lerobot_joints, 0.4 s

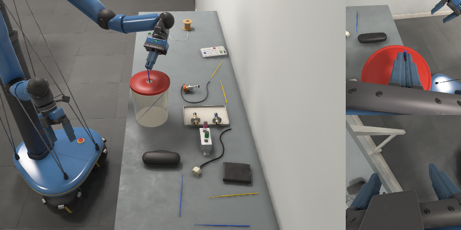R joints 30 0 124 0 -99 65, 439 -423 138, 37 -21 -91, -92 5 -38, 94. L joints -8 51 55 57 -98 105, 676 -51 288, -9 -82 -56, -99 11 0, 3. Torso joints 693. Base. Camera 1133 -1216 1096, -22 72 -66, 96 29 0
{"right_j1.pos": 30.1, "right_j2.pos": -0.1, "right_j3.pos": 124.1, "right_j4.pos": 0.0, "right_j5.pos": -98.9, "right_j6.pos": 65.2, "right_grip.pos": 100, "left_j1.pos": -7.7, "left_j2.pos": 51.5, "left_j3.pos": 54.9, "left_j4.pos": 56.9, "left_j5.pos": -98.0, "left_j6.pos": 104.5, "left_grip.pos": 3, "t1.pos": 692.6, "forward.pos": 0.0, "left.pos": 0.0, "turn_left.pos": 0.0}

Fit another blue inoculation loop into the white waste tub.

{"right_j1.pos": 30.0, "right_j2.pos": -0.1, "right_j3.pos": 124.1, "right_j4.pos": 0.0, "right_j5.pos": -98.9, "right_j6.pos": 65.2, "right_grip.pos": 100, "left_j1.pos": -8.8, "left_j2.pos": 50.0, "left_j3.pos": 50.9, "left_j4.pos": 50.5, "left_j5.pos": -94.6, "left_j6.pos": 99.9, "left_grip.pos": 25, "t1.pos": 692.6, "forward.pos": 0.0, "left.pos": 0.0, "turn_left.pos": 0.0}
